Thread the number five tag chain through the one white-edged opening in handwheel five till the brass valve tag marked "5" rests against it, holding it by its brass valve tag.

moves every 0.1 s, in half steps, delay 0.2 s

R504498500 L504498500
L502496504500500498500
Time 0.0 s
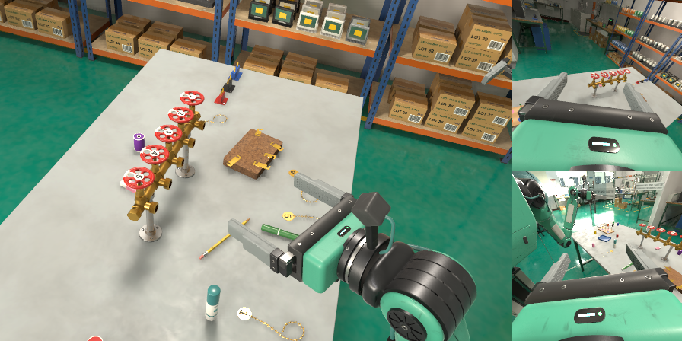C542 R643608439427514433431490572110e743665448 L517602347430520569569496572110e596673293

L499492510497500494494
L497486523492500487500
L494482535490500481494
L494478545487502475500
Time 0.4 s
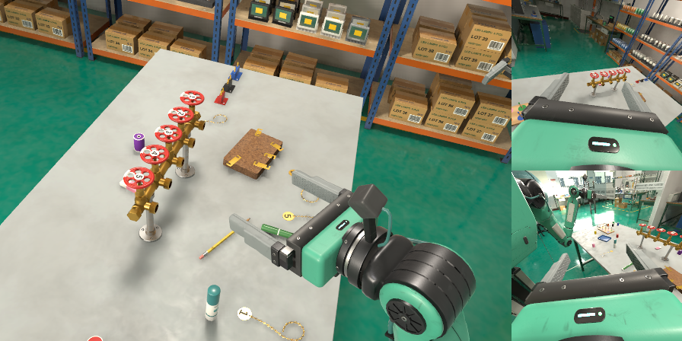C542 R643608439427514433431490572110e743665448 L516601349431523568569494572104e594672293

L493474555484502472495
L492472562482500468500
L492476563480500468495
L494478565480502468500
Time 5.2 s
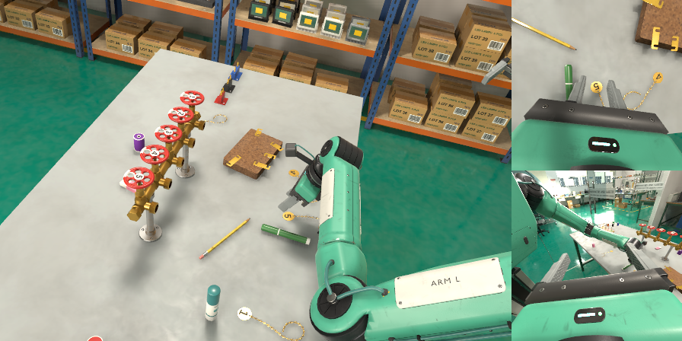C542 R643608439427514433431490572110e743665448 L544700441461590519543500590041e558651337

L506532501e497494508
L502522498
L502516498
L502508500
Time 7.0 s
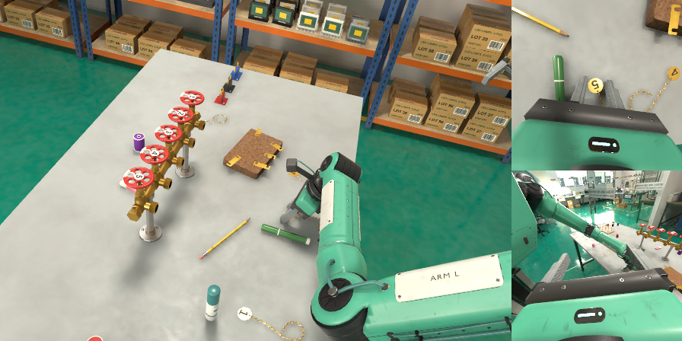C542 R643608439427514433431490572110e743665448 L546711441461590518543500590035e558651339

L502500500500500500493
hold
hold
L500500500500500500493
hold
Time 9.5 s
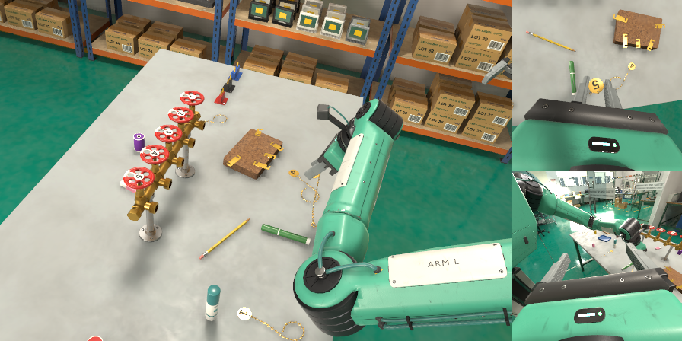C542 R643608439427514433431490572110e743665448 L554668440459588524549499587029e548637340

L476400489502510504500
L462404487504510503500
L450410484505510505500
L437418482505508505500
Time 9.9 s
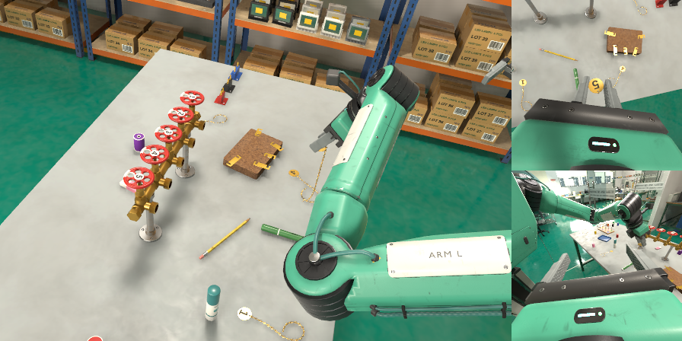C542 R643608439427514433431490572110e743665448 L551646438459586530556498583029e543628339

L429426481505508505500
L421430480504510503500
L415434478504510503500
L412440477505508505500
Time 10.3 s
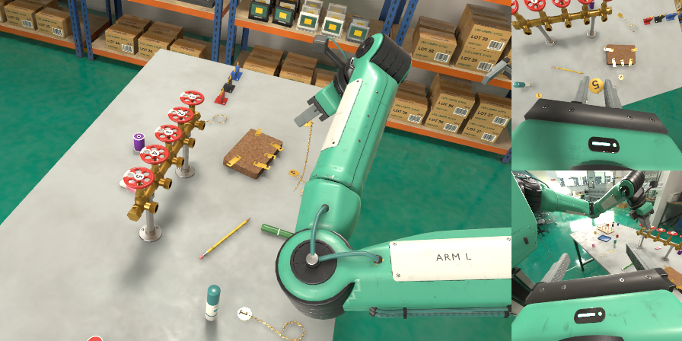C542 R643608439427514433431490572110e743665448 L541631435459584535560497580029e538619333

L410444475505508505500
L408442475505510505500
L406444475505510505500
L406446473505508505500
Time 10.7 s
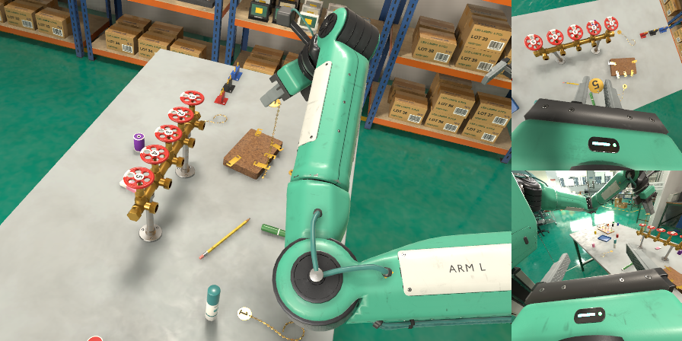C542 R643608439427514433431490572110e743665448 L522617430459582540566496575029e535611323

L406448473504508503500
L408454475504508503500
L406460473505508505500
L404468474505508505500
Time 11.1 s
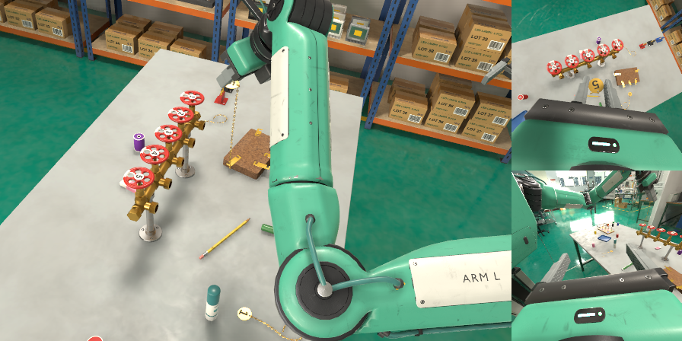C542 R643608439427515433431490572110e743665448 L499605424460579546572496570029e534605317

L402476474503508506500
L406484473502506504500
L412490475502504504500
L421496478504504503500
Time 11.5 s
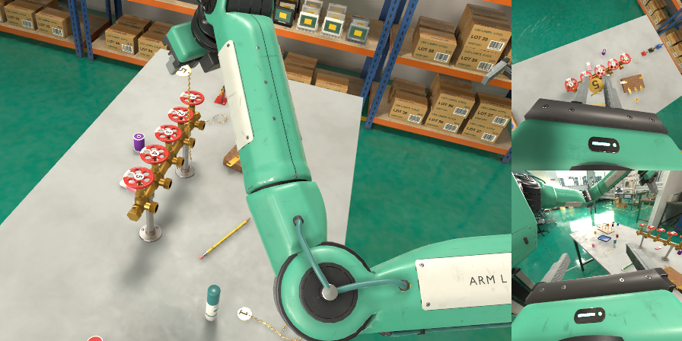C542 R643608439427515433431490572110e743665448 L478599418461577551576496565029e533602316

L431500482502504504500
L448500484502504504500
L462500489
L477500493
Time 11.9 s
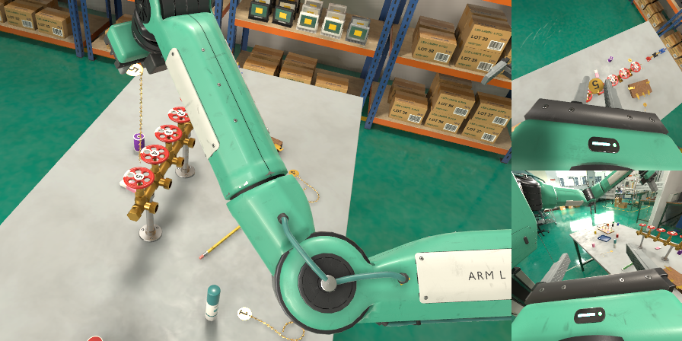C542 R643608439427515433431490572110e743665448 L460598413462575554579496562029e533600319

L487498496500500502500
hold
hold
hold
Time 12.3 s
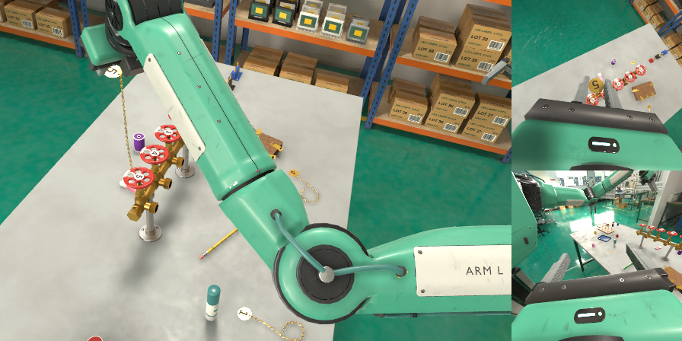C542 R643608439427515433431490572110e743665448 L453599411461574555579496561029e533599321

hold
hold
L506496499
hold
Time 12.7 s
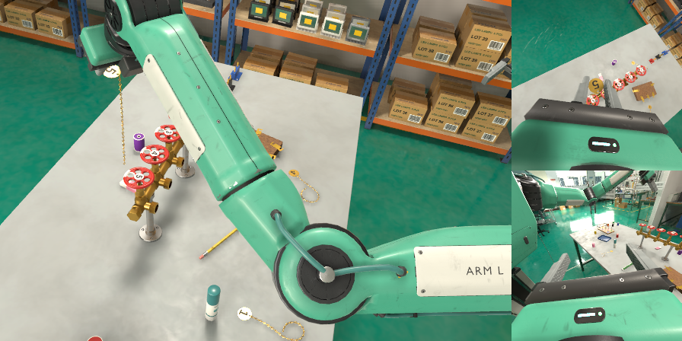C542 R643608439427515433431490572110e743665448 L453599411461574555579497561029e533599321

hold
hold
hold
hold
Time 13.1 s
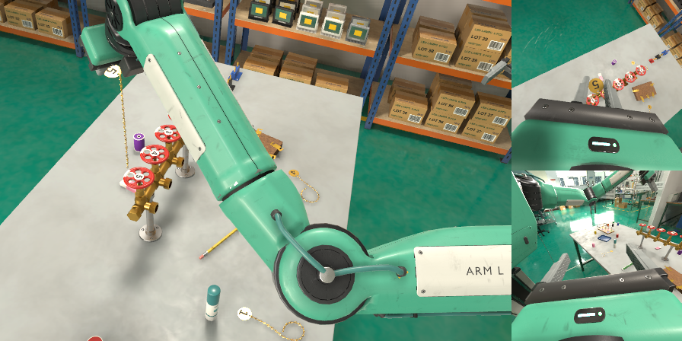C542 R643608439427515433431490572110e743665448 L453599411461574555579497561029e533599321

hold
hold
hold
hold
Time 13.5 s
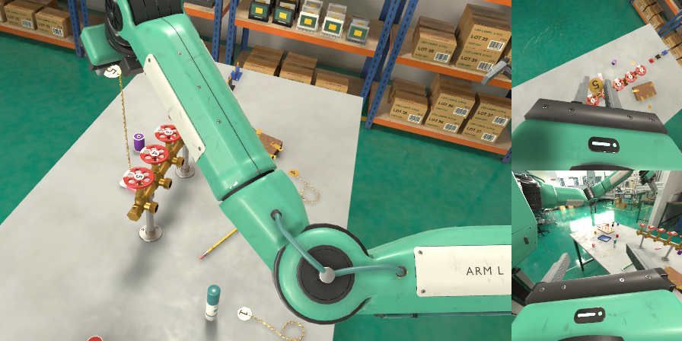C542 R643608439427515433431490572110e743665448 L453599411461574555579497561029e533599321

hold
hold
hold
hold
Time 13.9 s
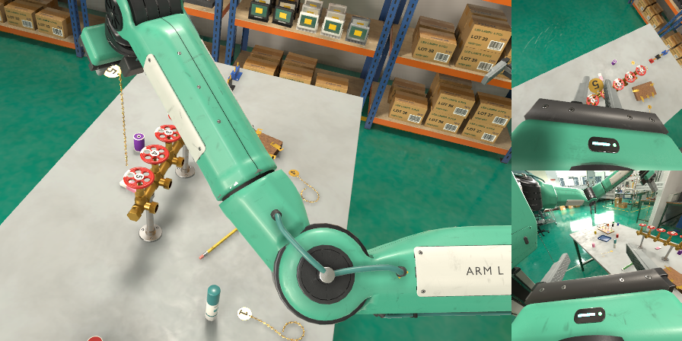C542 R643608439427515433431490572110e743665448 L453599411461574555579497561029e533599321

hold
L504500500
L504502501
L504504501
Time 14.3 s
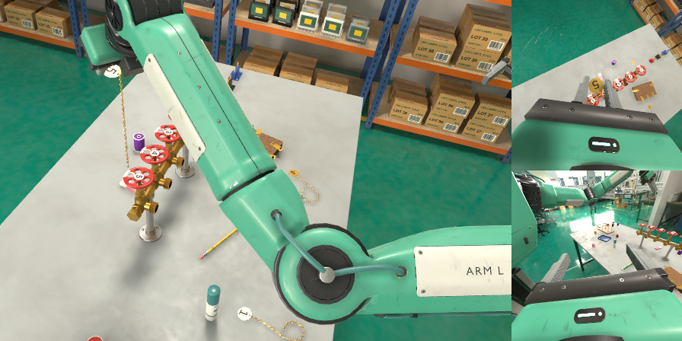C542 R643608439427515433431490572110e743665448 L453599411461574555579497561029e533599321

L506506501
L506506501
L506506501
L504508501
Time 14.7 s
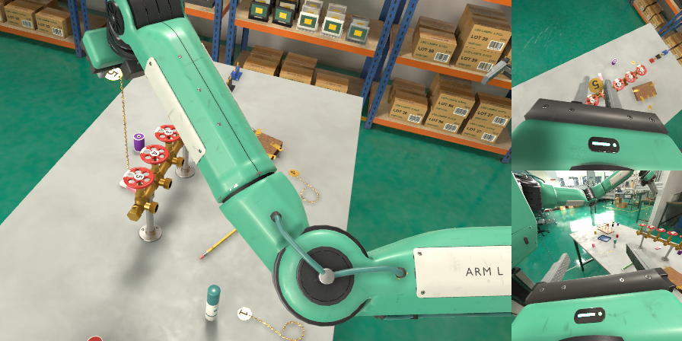C542 R643608439427515433431490572110e743665448 L454600411461574555579497561029e533600320

L504510501
L504510501
L504510501
L504514500
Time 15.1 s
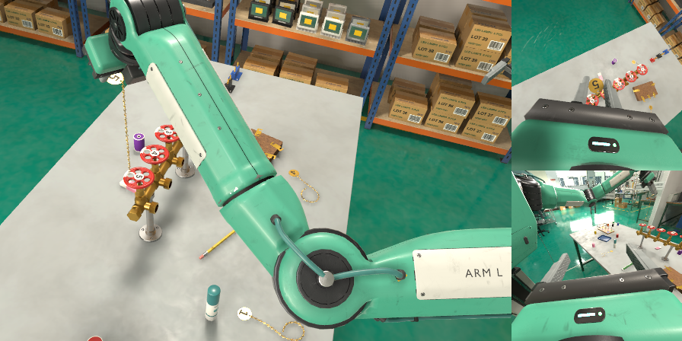C542 R643608439427515433431490572110e743665448 L454603412461574555579497561029e533601320

L506522497
L504530498
L504534500
L504536500
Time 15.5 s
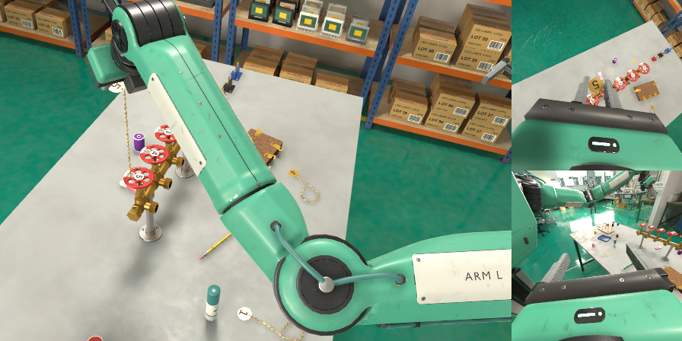C542 R643608439427515433431490572110e743665448 L454607412461574555579497561029e533602319

L504532500
L504518498
hold
hold
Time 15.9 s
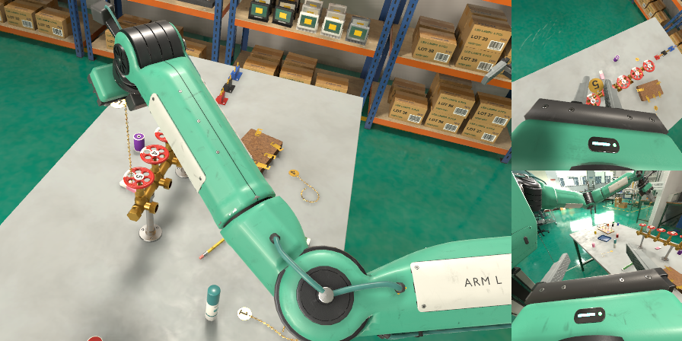C542 R643608439427515433431490572110e743665448 L454615412461574555579497561029e534605317

hold
hold
hold
hold
hold
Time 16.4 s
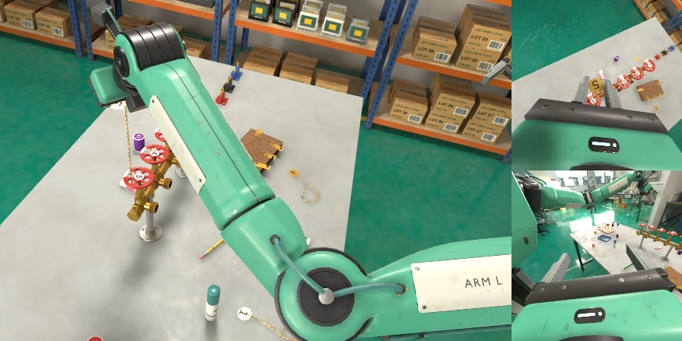C542 R643608439427515433431490572110e743665448 L454615412461574555579497561029e534605316

hold
hold
hold
hold
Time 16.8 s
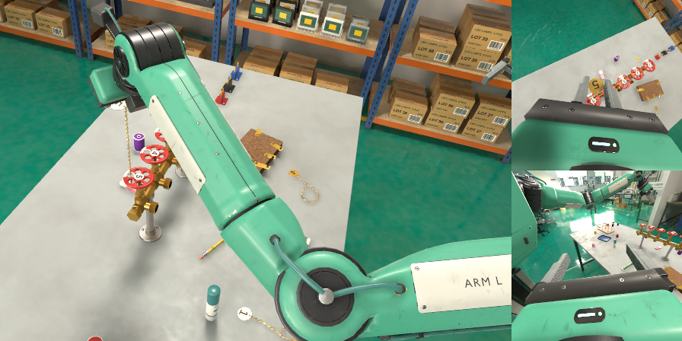C542 R643608439427515433431490572110e743665448 L454615412461574555579497561029e534605316

hold
L504510500498500498500
L504524500496500497500
L502544500491500495500
L502560498489500495500
L502578498485500494500
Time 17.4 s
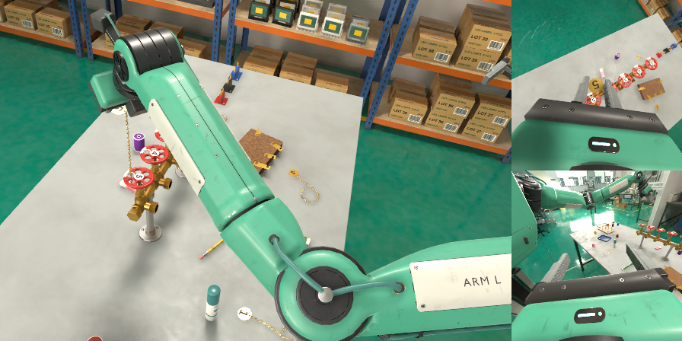C542 R643608439427515433431490572110e743665448 L454618412462575554579497561029e534606317

L504590498483502492500
L504592500483500492500
L506588499485500494500
L508574499489500495500
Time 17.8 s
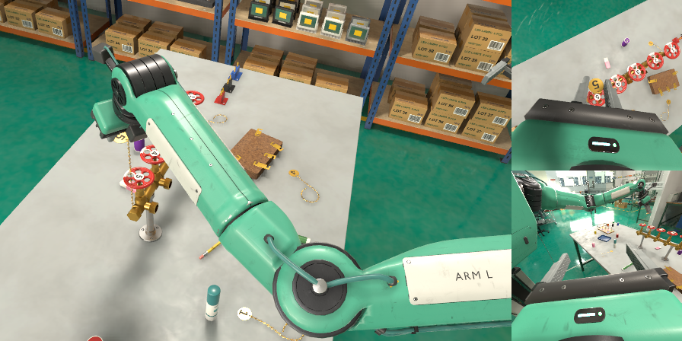C542 R643608439427515433431490572110e743665448 L454634412467582546580498560029e535609320

L508556497494500497500
L508538497
L508524497498500498500
L506516497
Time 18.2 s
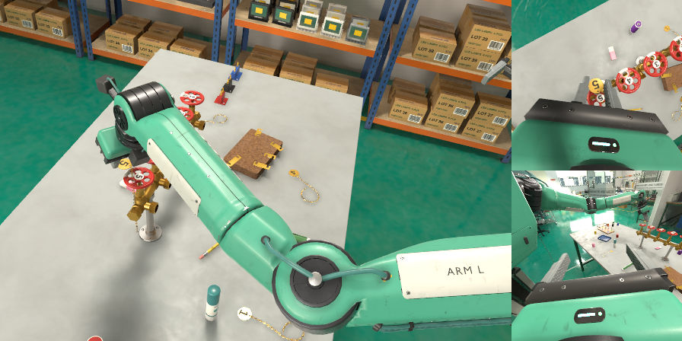C542 R643608439427515433431490572110e743665448 L454651412470587539580500561029e536613324

L504512498
L502506500
L502502500
hold
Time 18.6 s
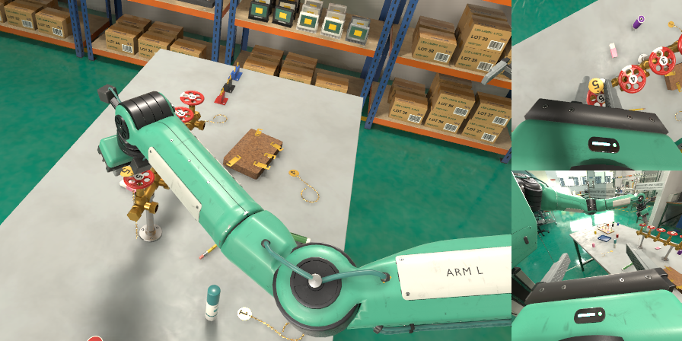C542 R643608439427515433431490572110e743665448 L455656412471588538580500560029e536615324

hold
L502500500
L502500500500500502518
hold
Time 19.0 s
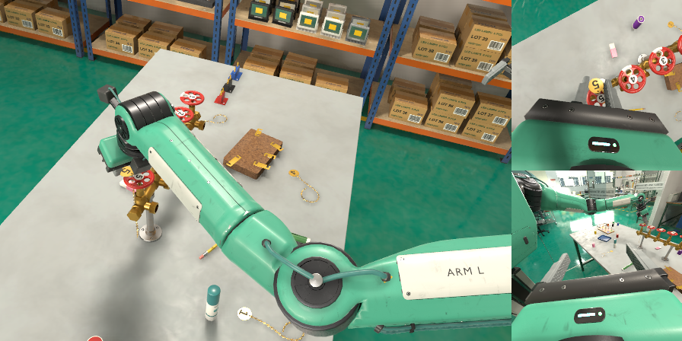C542 R643608439427515433431490572110e743665448 L455656412471588538580500560029e536615324

L506500503500500500500
L506500503
L506498503
L508486499
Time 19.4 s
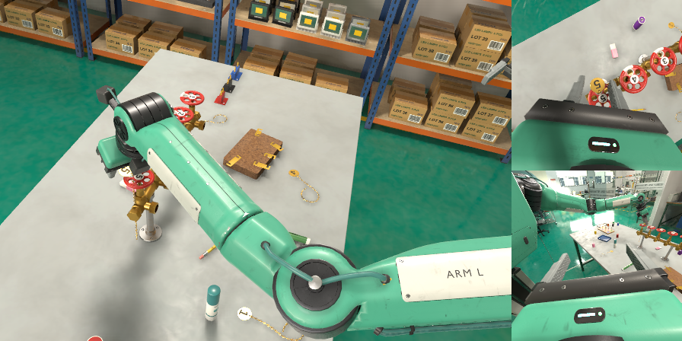C542 R643608439427515433431490572110e743665448 L454656411471588538579500561046e536615324

L509468495
L514442482
L523422473
L530412462
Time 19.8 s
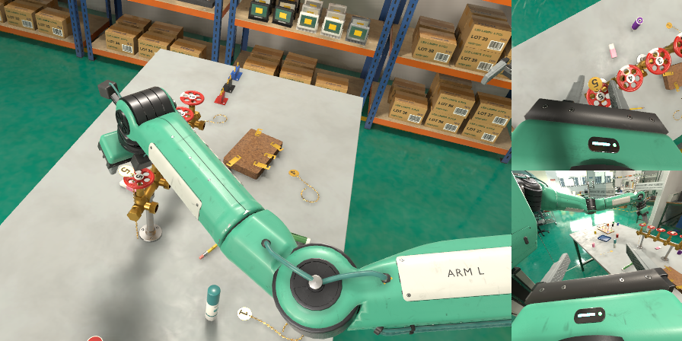C542 R643608439427515433431490572110e743666448 L456652411471588538580500561047e536614323

L533414458
L530430462
L523448473
L514472486
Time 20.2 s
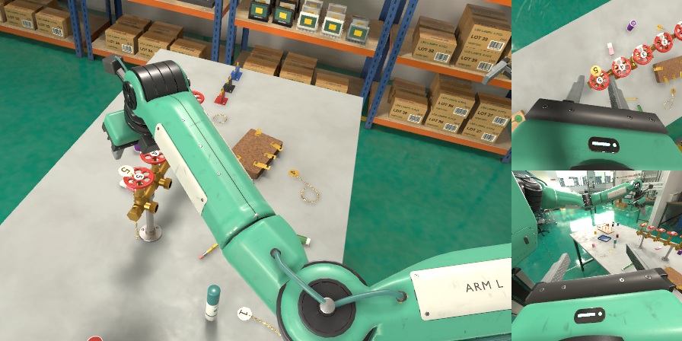C542 R643608439427515433431490572110e743665448 L461635403470588538579500561047e535608313

hold
hold
hold
hold
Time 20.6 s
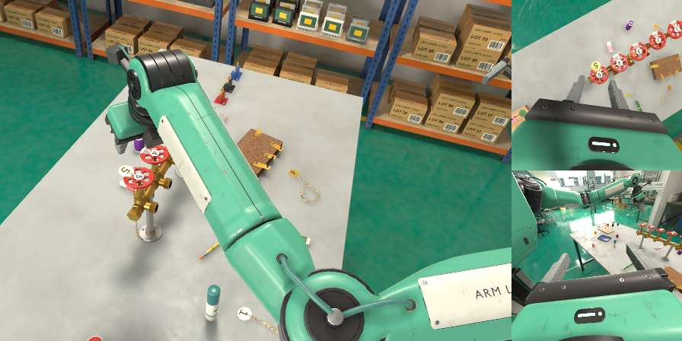C542 R643608439427515433431490572110e743665448 L463630401471588538580500561047e535605308

hold
hold
hold
hold
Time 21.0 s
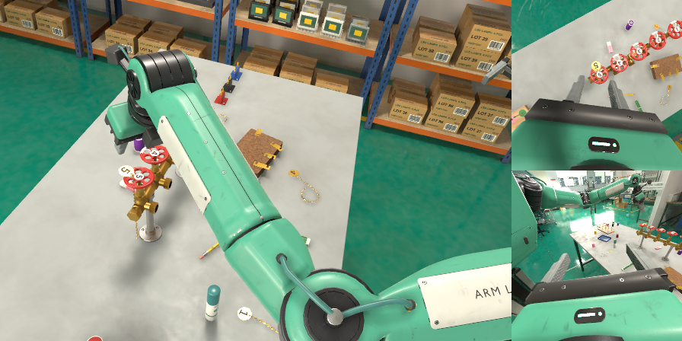C542 R643608439427515433431490572110e743665448 L463630401471588538580500561047e535605308

hold
hold
hold
hold
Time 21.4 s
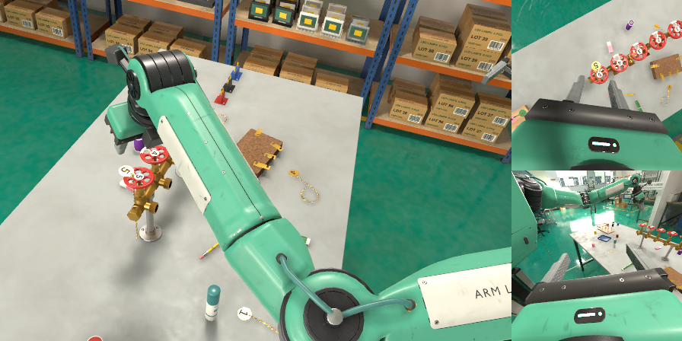C542 R643608439427515433431490572110e743665448 L463630401471588538580500561047e535605308

done
